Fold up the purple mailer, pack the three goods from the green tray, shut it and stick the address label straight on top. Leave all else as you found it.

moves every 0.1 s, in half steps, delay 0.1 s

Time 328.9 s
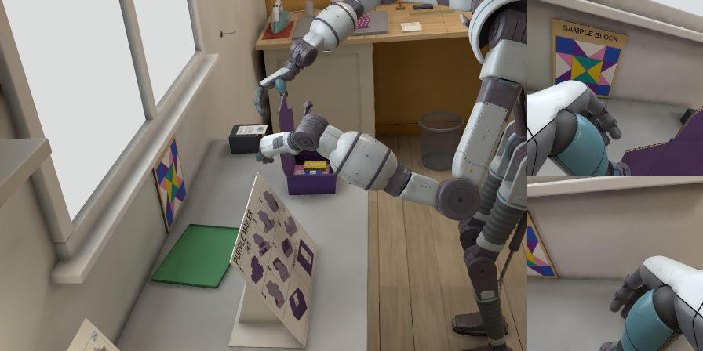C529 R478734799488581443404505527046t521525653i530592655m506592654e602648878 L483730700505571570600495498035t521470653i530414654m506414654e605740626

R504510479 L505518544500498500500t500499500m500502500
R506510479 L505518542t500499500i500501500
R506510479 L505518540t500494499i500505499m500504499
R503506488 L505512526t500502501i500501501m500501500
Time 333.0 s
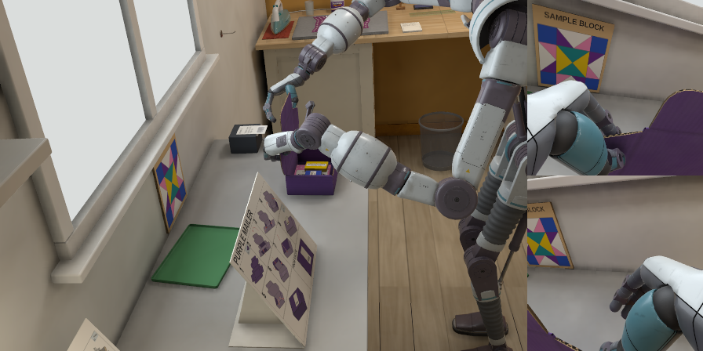C529 R489737790491581442402504520046t521525653i530592655m506592654e604651880 L485736713504571570600495499000t521453653i531436655m506432654e606744633

R527500473494480499500e494474497
R522500467492480499500e485470490
R518504466490484499500e478472487 L500502500500498500500m501506497
R510498465490486501500e482488488
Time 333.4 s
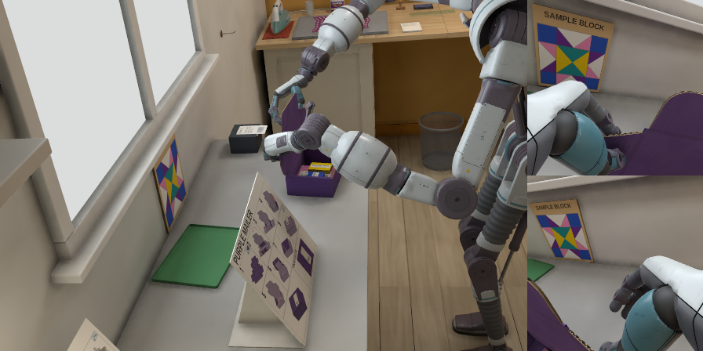C529 R495737784500578437400505506046t521525653i530592655m506591654e604647880 L485736713504571570600495499000t521453653i531436654m505431654e606744633

R506500463490488499500t500499501e487514492
R501502460490490499500
R497502460494492499500
R491498463496494500500
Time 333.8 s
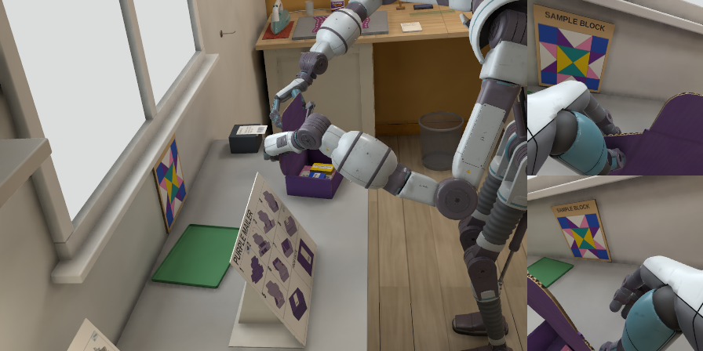C529 R496737775505573432400505498046t521525654i530592655m506591654e600648877 L485736713504571570600495499000t521453653i531436654m506431654e606744633

R488500463 L500500498
R486502467t501499500
R490500481
Rt501500499
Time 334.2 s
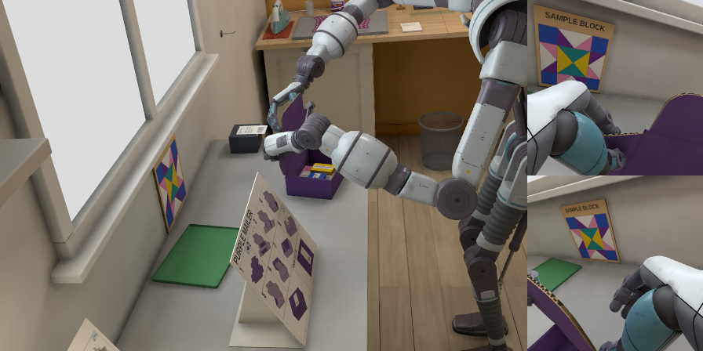C529 R493737768507573432400505496047t521524654i530592655m506592654e596650874 L485736713504571570600495499000t521453653i531436654m506431654e606744633

hold
Lt504484495m500507497
hold
Rt500499500
Rt499502500i500496500m500497500
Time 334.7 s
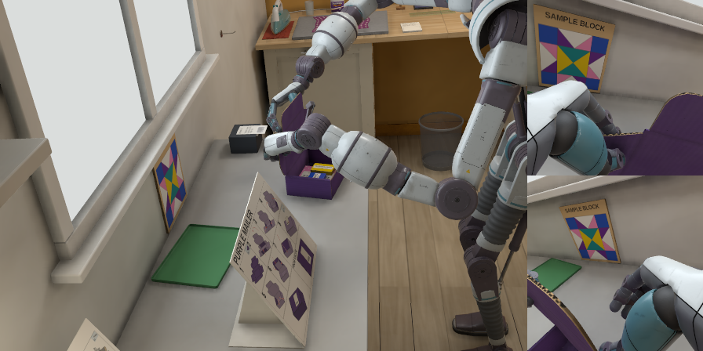C529 R493737768506573432400505496046t522525653i530592655m506591654e595650873 L485736713504571570600495499000t521453653i531436654m506431654e606744633

R500500500500504500500t500504500i500495500m500495500
R502500500500506500500i500495500e502496502
R502498500500506500500t500504500i500495500m500495500e509510505
R502502502500506500500i500495500m500495500
